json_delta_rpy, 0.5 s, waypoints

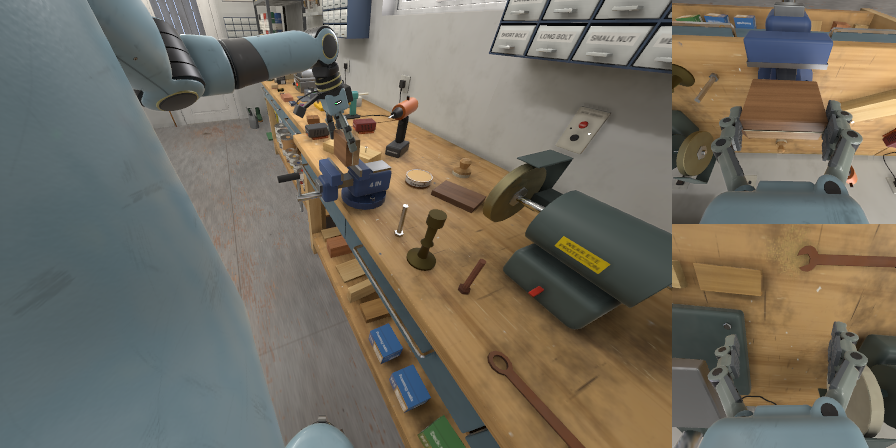R 515 -241 174, 0 0 -100, 0 100 0, 104. L 458 622 210, 29 -4 -95, 15 99 0, 95. Camera 112 73 467, 37 65 -66, 87 -50 0

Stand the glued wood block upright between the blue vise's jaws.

{"right": {"position": {"x": 1.0, "y": -0.1, "z": -0.8}}, "left": {"position": {"x": -2.5, "y": 3.7, "z": -18.0}, "rotation": {"roll": -0.1, "pitch": -0.3, "yaw": 0.3}, "grip": 0.82}}
